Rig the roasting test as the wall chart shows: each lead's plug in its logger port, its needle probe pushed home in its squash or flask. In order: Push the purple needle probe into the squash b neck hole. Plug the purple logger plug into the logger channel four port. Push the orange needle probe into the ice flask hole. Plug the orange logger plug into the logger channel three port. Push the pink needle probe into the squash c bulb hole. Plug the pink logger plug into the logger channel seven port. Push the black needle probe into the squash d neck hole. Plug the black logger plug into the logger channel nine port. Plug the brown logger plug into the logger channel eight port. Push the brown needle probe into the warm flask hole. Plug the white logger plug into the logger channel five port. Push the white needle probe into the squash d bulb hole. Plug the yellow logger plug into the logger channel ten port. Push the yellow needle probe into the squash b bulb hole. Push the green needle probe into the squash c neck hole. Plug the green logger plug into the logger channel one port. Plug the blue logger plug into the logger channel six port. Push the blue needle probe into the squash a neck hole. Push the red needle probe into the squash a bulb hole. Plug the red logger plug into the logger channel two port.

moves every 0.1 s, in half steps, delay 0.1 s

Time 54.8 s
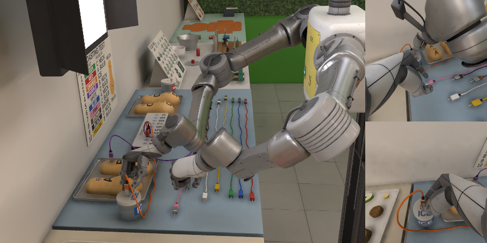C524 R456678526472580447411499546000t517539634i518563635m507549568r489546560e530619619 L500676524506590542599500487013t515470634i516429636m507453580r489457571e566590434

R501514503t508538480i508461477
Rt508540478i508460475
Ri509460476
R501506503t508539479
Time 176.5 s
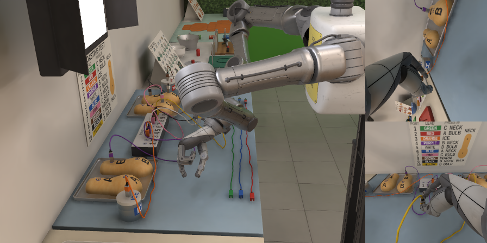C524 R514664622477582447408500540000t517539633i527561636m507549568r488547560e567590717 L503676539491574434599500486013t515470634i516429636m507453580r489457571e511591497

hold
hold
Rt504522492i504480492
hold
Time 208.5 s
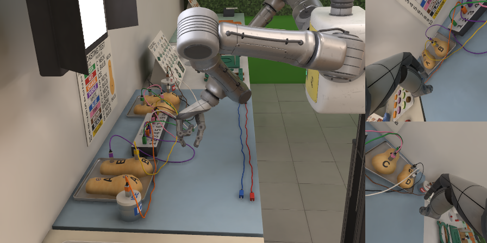C524 R527663752502592540408487536013t515530634i516571635m507547580r489543571e621566731 L507663562494592461599500485012t515470634i517429635m506453580r489457571e511562512

R588524486532486482500 L587528468460500504500
R590526482532488482500 L588532469459502506500e490546612
R590532482532488482500 L586536470462502505500e504550627
R585538483532488484500 L581540472464502504500e515540638
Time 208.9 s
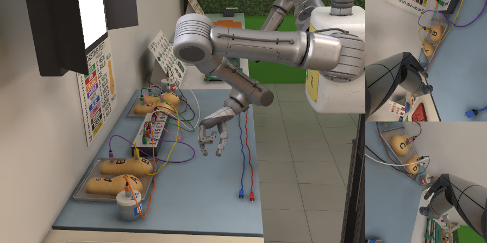C524 R546668750508579561403491524013t515530634i516571635m507547580r489543571e626566731 L524669555490578438599500484012t515470634i517429635m506453580r489457571e510570534

R578546484529488485500 L573546476469500503500e529538645
R569552487524490488500 L562550478473500505500e530554620
R557558489519492488500 L552558481477500504500
R547564490517494489500 L545564483482500502500
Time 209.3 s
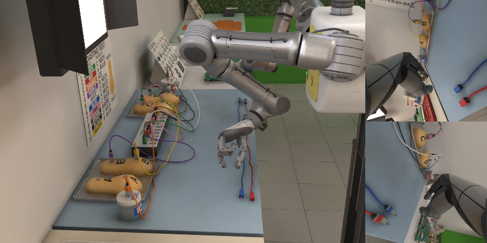C524 R560677748509567574401496516013t515530634i516571635m507547580r489543571e625570732 L536678550487565425599500484012t515470634i517429635m506453580r489457571e514577554

R536560488514496492500 L536558484487500501500
R529548492510496495500e467546503 L528546489489500500500
R521530495508498496500 L519528494493500502500
hold
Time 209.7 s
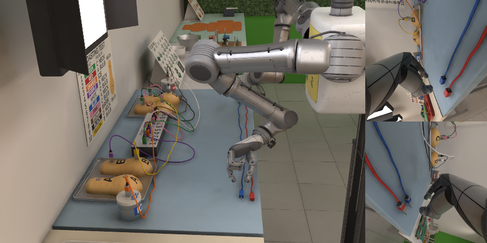C524 R567689747509559580401500512013t515530634i516571635m507547580r489543571e618581733 L543689547486557419599500484012t515470634i517429635m506453580r489457571e518596563

L503502497
L501500496
hold
R501498498
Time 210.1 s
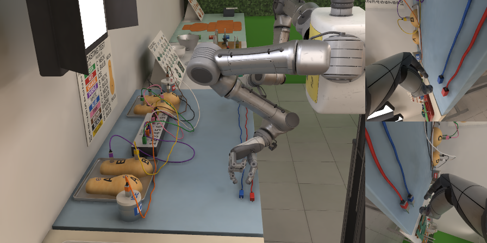C524 R567689747510558581401500512013t515530634i516571635m507547580r489543571e618582733 L543689547486557419599500484012t515470634i517429635m506453580r489457571e518596563

hold
R500500500
hold
hold
R501496498
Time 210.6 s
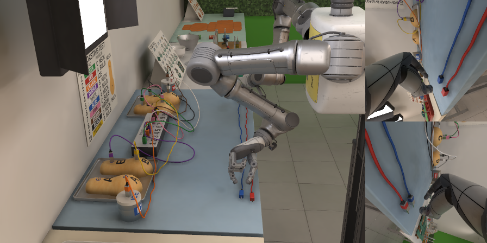C524 R567689747510559580401500512013t515530634i516571635m507547580r489543571e617582733 L543689547486557419599500484012t515470634i517429635m506453580r489457571e518596563

hold
R501500498
R498512499 L499510497500502500500
R496524500502500501500 L497522497
R495528502 L497534497
R496530499502500501500 L499538497
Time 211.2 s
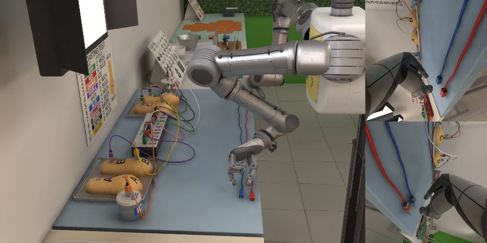C524 R566692747510558581401500512013t515530634i516571635m507547580r489543571e616584733 L543692547486557419599500483012t515470634i517429635m506453580r489457571e519598563

R501526498 L501536496
R501522496 L501528498e500528487
R496510499 L501514498
R490502498 L501504496
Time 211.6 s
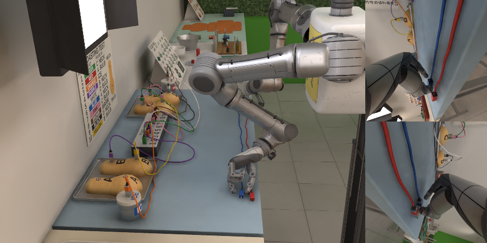C524 R565698748510558581401499512013t515530634i516571635m507547580r489543571e612590733 L542699547486557419599500483012t515470634i517429635m506453580r489457571e520605562

R494502500
R501504498
hold
R503498497
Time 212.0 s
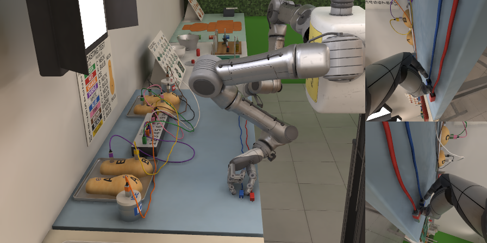C524 R564699748510558581401499512013t515530634i516571635m507547580r489543571e611591733 L542700547486557419599500483012t515470634i516429635m506453580r489457571e520605562

hold
Li500501501
hold
hold
Rt501503500i500497500 Lt501497500i500503500
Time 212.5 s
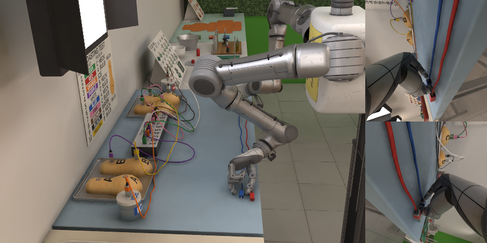C524 R564699748510558581401500512013t515530634i516571635m507547580r489543571e611591733 L542700547486557419599500483012t515470634i516429636m506453580r489457571e520605562

Rt501505500i500496500 Lt501495500i501507499
Ri500496500 Li501508499
Rt500504500i500496500 Lt501496500i501507499
Rt500504500i500496500 Lt501496500i501506500
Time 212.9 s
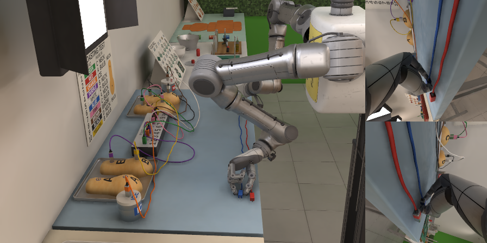C524 R564699748510558581401499512006t516535634i517567635m507547580r489543571e611591733 L542700547486557419599500483004t516465634i517435636m506453580r489457571e520605562

Rt501504500i501496500 Lt501496500i501506500
Rt501504500i501495500 Lt500496499i500505498
Rt500504499i501495499 Lt501488496i502513495m500500498r500500498
Rt501513495i502487495m500500497r500501498 Lt502480492i504520491m500500496r500500497
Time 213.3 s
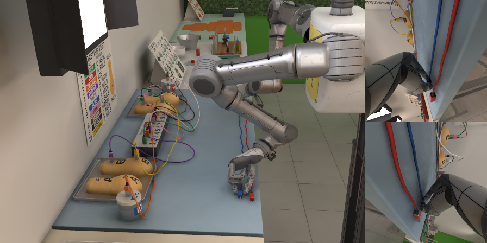C524 R564699748510558581401499512003t516537635i517564636m507547580r489543571e611591733 L542700547486557419599500483002t516464635i517437636m506453580r489457571e520605562

Rt502521492i503480491r500500497 Lt502478491i504522490r500500497
Rt502522491i503479491m500500496r500500497 Lt502478492i504523491m500500497r500500497
Rt502522492m500500497r500500497e521510501 Lt502478492m500500497r500500497
Rt502522492m500500497r500500497e542518503 Lt502480493i504520492m500500497r500500497
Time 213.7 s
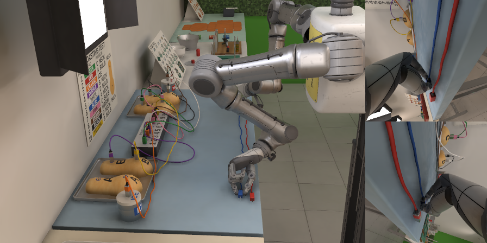C524 R564699748510558581401499512000t517539634i517563635m507547576r489544568e611591733 L542700547486557419599500483001t516462634i517438635m506453576r489456567e520605562

Rt502521492m500500497r500500497e544522502 Lt502477492i504522491m500500497r500499497
Rt502521492m500500497r500501497e542520501 L501502498501500498500t502477491m500500497r500499497
Rt502521492m500500497r500501497e540520500 Lt502478492i502522490m501500497r500499497
Rt502521492m500500497r500501497e541524498 Lt502478492m501500497
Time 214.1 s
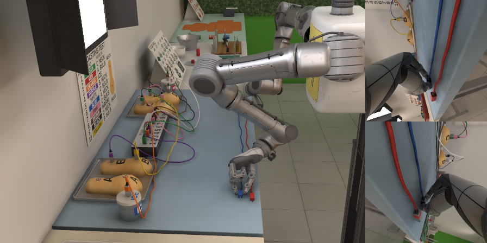C524 R565699748510558581401500512001t517539634i517563635m507548572r489545563e622596733 L542699546486557419599500483000t516462634i520438636m507453571r489455562e519605562

Rt502521492m500500497e544526497 Lt502478492m500499497r500499498
R501498498t502521492m500500497r500501498e542524496 Lt502478492i501522490
Rt502521492m500501498e543526495 Lt502478491r500498499
Rt502521492m500501498r500502499e548532492 Lt502478491
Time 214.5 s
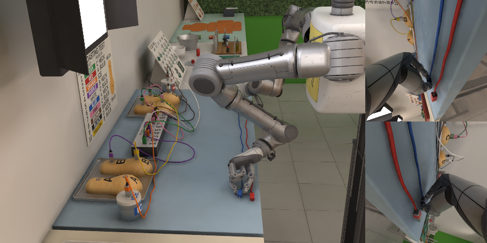C524 R564699748510558581401500512001t517539634i517563635m507548569r489546560e631601733 L542699546486556419599501483001t516462634i521439636m507452568r489454560e519604562

R501498498t502521492e548534490 Lt502478491
Rt502521492e547538488 Lt502478492
Rt502521492e551542485 Lt502478492
Rt502521492e555548480 Lt502478492
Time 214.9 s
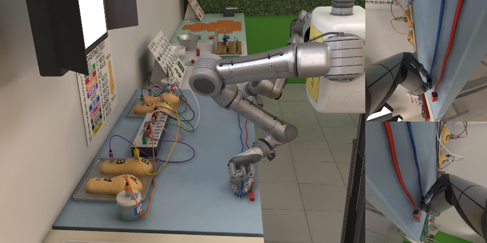C524 R564700748510558581401500512001t517539634i517563635m507549567r489547560e639606731 L542699546486556419599501483001t516463634i522439636m507452568r489453560e519604562

Rt502521492e558552475 Lt502478492
R501498498t502521492e559560469 Lt502477492
Rt502521492e556564463 Lt502477492
Rt502521492e557570455 Lt502477492
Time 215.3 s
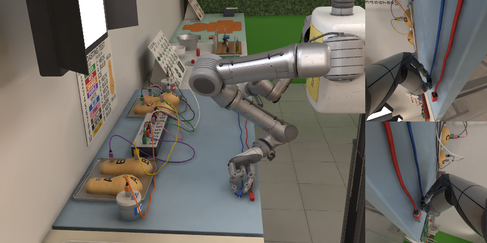C524 R564699748510558581401500513001t517539634i517563635m507549567r489547560e651617726 L542699546486556419599501483001t516463634i522439636m507452568r489453560e519604562

Rt502521492e554576447 Lt502477491
Rt502521492e550578442 Lt502477491
Rt502521492e543580435 Lt502477491
R501492496t502521492e530562447 L505500504t502478491
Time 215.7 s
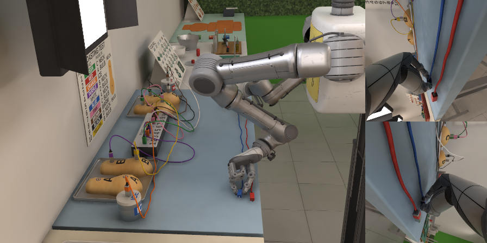C524 R564699748510558581401500512001t517539634i517563635m507549567r489547560e662632715 L542699546486556419599501483001t516462634i522439636m507452568r489453560e519604562

R502482490t502521492e516528474 L507486511t502478491
R498466482t502521492 L505466521t502478492
R499450474500500500500t502521492 L501444530503500499500t502481494i498518492
R495444473493502502500t502521492 L488438544511502498500t501488496i496512495m500500499
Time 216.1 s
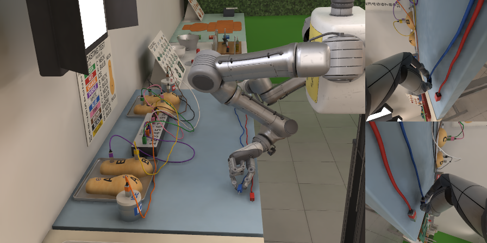C524 R564695746510558581401500512001t517539634i517563635m507549567r489547560e667639709 L542694550486557419599500483001t516462634i523439636m507452568r489453560e519602563

R486448475481502506500t502521492 L467442560521502495500t502485495i497514494
R475458480474504507500t502521492 L449450573529502492500t502483494i499517493
R473470486469504508500t502521492i504479491 L439454578533502491500t502481493i502519492
R472476490469504508500t502521492 L436456579535504492500t502479492i504521491
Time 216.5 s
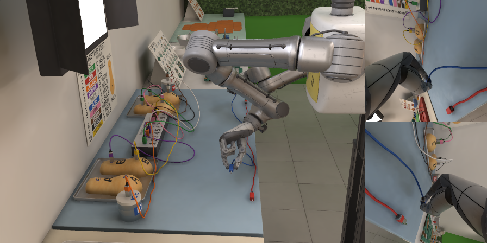C524 R560686741509569572401498514001t517539634i517563635m507549567r489547560e666634712 L535683564488570430598498481002t516463634i517438635m507452567r489453560e516586559

R476478491469506508500t502521492 L438456579537504492500t502478492i504523490
R476476489469506508500t502521492e483474522 L439454578538504491500t501478492e489442445
R476476489469504508500t502521492 L437454577538504491500t501478492e491452443
R476476491469504510500t502521492 L436456579540504491500t501478492i499521490e491464443
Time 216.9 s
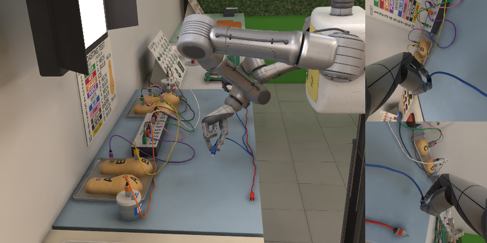C524 R554682738506586551402496519001t517539634i518563635m507549567r489547560e662628717 L520673584493588453597496478001t516462634i523439636m507452567r489453560e512570545

R476478491467504509500t502521492 L436458579540504491500t501478492e492476446
R476478491467504507500t502521492 L436458579538504491500t501478492e494482449
R476480491469504508500t502521492 L437458577537504492500t501478492e494494453
R475478493469504510500t502521492 L437456577539504493500t501478492e494504459
